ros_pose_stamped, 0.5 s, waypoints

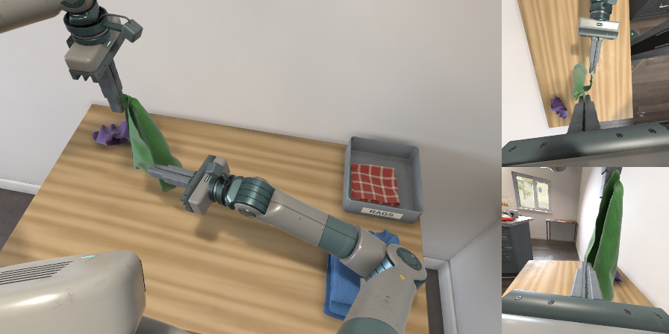R 490 180 233, 16 96 -23, 99 -17 0, 2. L 524 246 399, 0 0 -100, -100 -8 0, 2. Base. Camera 55 -149 961, 57 13 -81, 26 -97 2
right_pose: {position: {x: 0.4896, y: 0.1800, z: 0.2333}, orientation: {x: -0.598, y: -0.506, z: -0.476, w: 0.401}}
right_gripper: {position: 0.0020}
left_pose: {position: {x: 0.5235, y: 0.2457, z: 0.3991}, orientation: {x: 0.735, y: -0.678, z: -0.001, w: 0.000}}
left_gripper: {position: 0.0019}
base: {forward: 0.0000, left: 0.0000, turn_left: 0.000}

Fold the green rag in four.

right_pose: {position: {x: 0.4928, y: 0.1344, z: 0.2420}, orientation: {x: -0.636, y: -0.564, z: -0.394, w: 0.349}}
right_gripper: {position: 0.0030}
left_pose: {position: {x: 0.5204, y: 0.2482, z: 0.3885}, orientation: {x: 0.736, y: -0.677, z: 0.001, w: 0.001}}
left_gripper: {position: 0.0004}
base: {forward: 0.0002, left: 0.0000, turn_left: -0.001}
